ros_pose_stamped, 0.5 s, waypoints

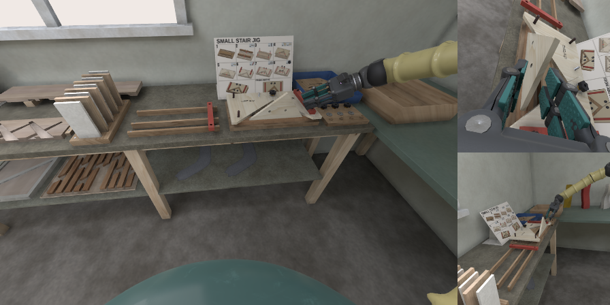R 784 -350 126, 22 81 -54, 96 -8 28, 30. Base. Head -2 45. Camera 132 -4 494, 71 -3 -71, -4 -100 0
pose: {position: {x: 0.7844, y: -0.3504, z: 0.1263}, orientation: {x: -0.598, y: -0.643, z: -0.424, w: 0.222}}
gripper: {position: 0.0296}
base: {forward: 0.0000, left: 0.0000, turn_left: 0.000}
head: {pan: -0.041, tilt: 0.784}

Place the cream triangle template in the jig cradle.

pose: {position: {x: 0.8102, y: -0.3492, z: 0.1183}, orientation: {x: -0.617, y: -0.661, z: -0.293, w: 0.310}}
gripper: {position: 0.0326}
base: {forward: 0.0000, left: 0.0001, turn_left: 0.000}
